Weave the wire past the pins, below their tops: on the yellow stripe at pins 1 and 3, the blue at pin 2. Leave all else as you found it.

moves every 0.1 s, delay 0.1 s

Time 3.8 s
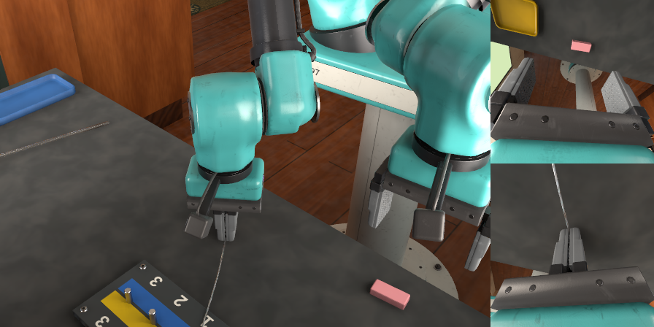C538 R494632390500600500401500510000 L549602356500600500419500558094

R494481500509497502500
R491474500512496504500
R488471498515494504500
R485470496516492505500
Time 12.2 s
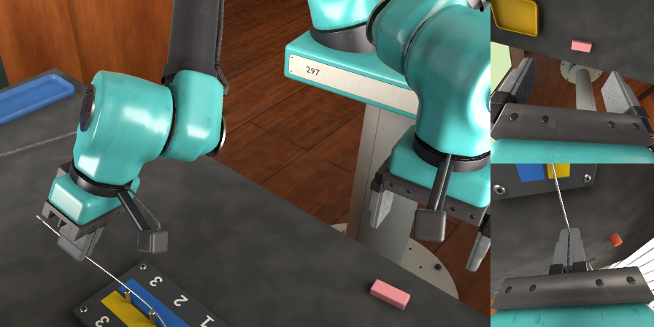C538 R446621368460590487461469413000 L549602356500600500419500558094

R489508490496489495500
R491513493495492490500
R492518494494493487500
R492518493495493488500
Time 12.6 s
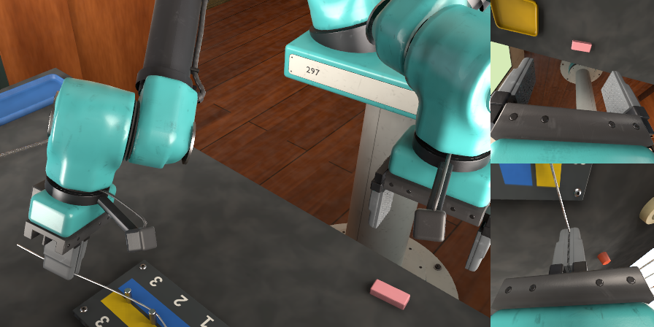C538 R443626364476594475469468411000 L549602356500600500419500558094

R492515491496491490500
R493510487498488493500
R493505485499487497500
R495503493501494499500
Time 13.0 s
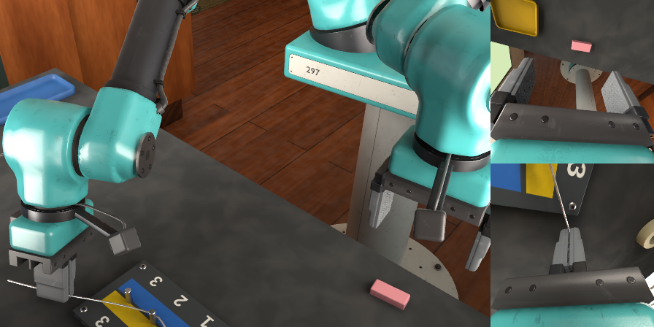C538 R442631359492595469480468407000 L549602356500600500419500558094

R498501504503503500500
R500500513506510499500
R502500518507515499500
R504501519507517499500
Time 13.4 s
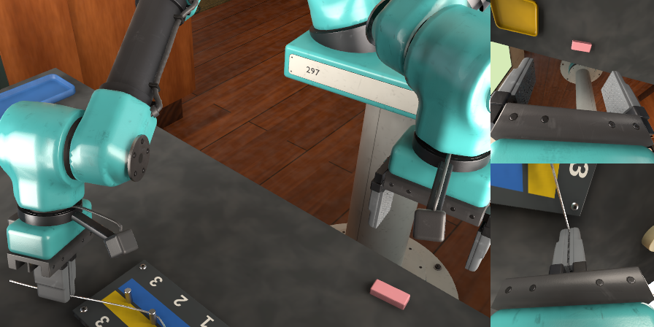C538 R443631362492597475471474408000 L549602356500600500419500558094

R505500519506518498500
R506500517506518498500
R506499515505518499500
R506500513504518498500
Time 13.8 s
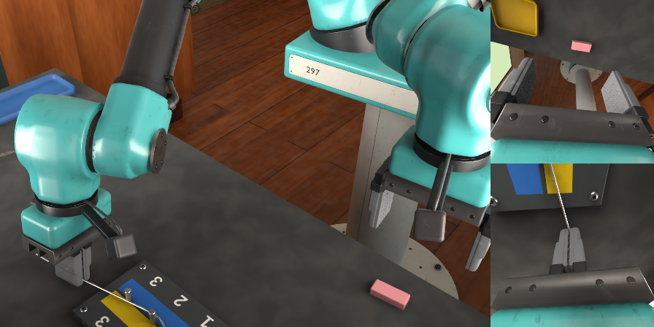C538 R446631369490598486447483417000 L549602356500600500419500558094

R506500511504516498500
R504500508503510499500
hold
hold
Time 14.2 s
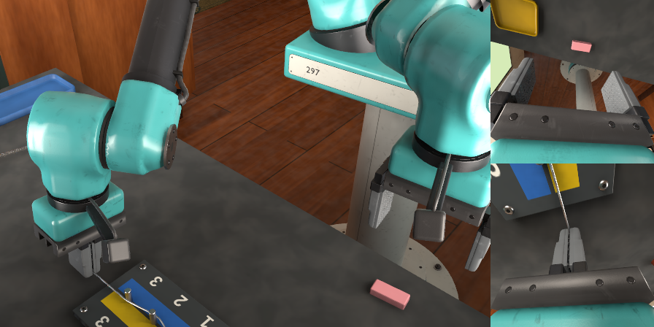C538 R448631373490599491432487428000 L549602356500600500419500558094

hold
R500500500500500500500
hold
hold
hold
R500500500500500500500 L500500500
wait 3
R500500500500500500518
hold
hold
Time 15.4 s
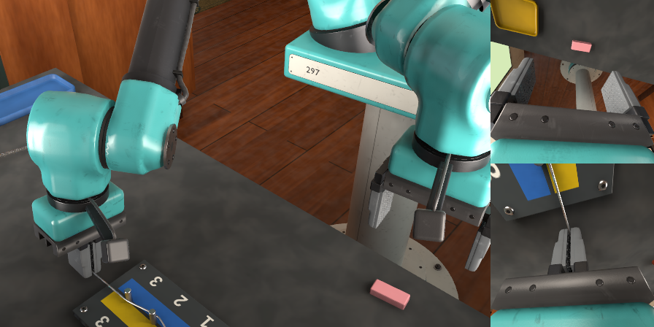C538 R448631372490599491432487428011 L549602356500600500419500558094

hold
R500498500500500500512
R500493502501500501500
R501486504501500501518
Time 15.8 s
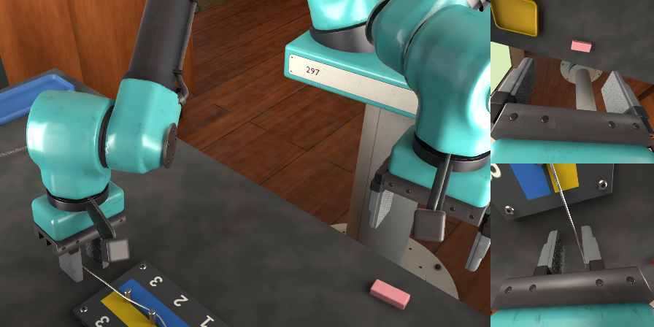C538 R448630373490599491432487428031 L549602356500600500419500558094

R503475505500500500500
R505467507500500500520
R509462512
R513462519500500500519
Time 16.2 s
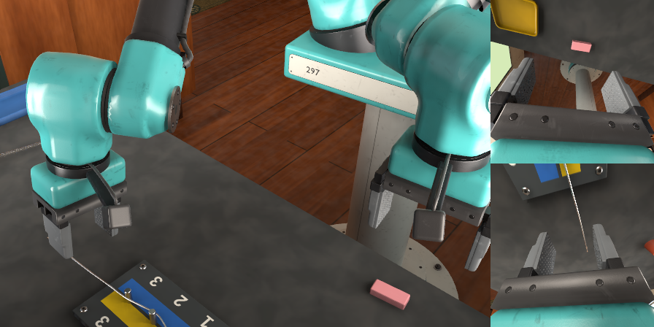C538 R451616376489599492432487428059 L549602356500600500419500558094

R516465526
R518473530500500499526
R516482527
R512489521
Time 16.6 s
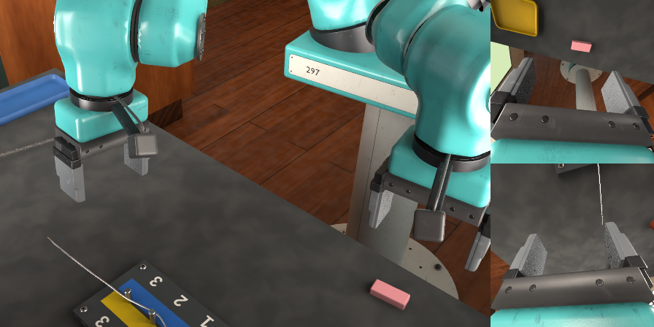C538 R458604388490599491432486428090 L549602356500600500419500558094

R506495512501500500500
hold
R500501500
hold
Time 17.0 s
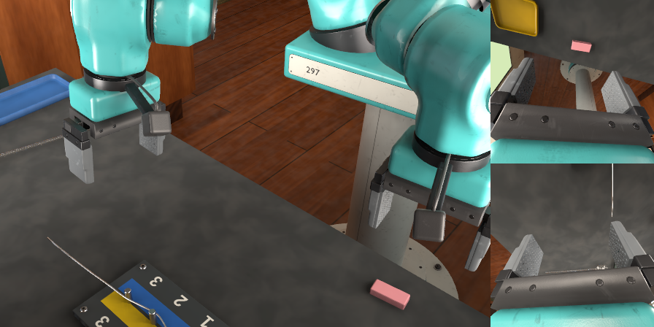C538 R460603391490599491432487428094 L549602356500600500419500558094

hold
hold
hold
hold
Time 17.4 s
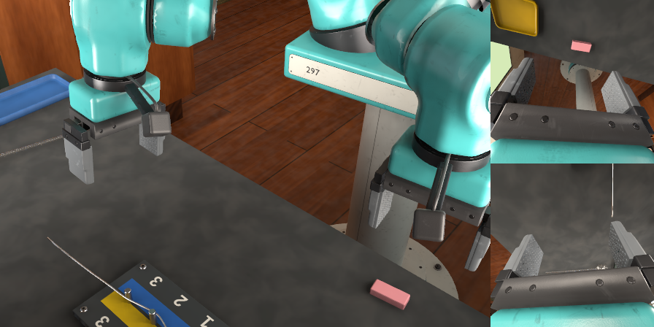C538 R460603391490599492432487428094 L549602356500600500419500558094

hold
hold
hold
hold
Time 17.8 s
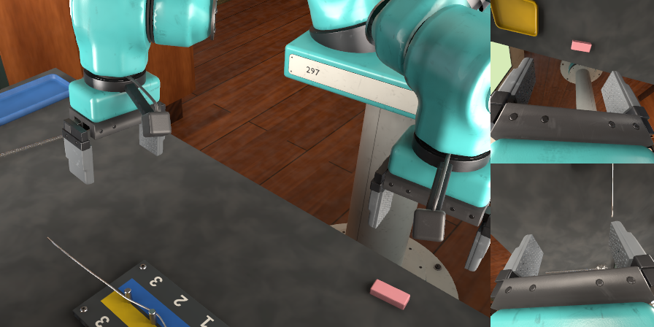C538 R460603391490599492432487428094 L549602356500600500419500558094

done
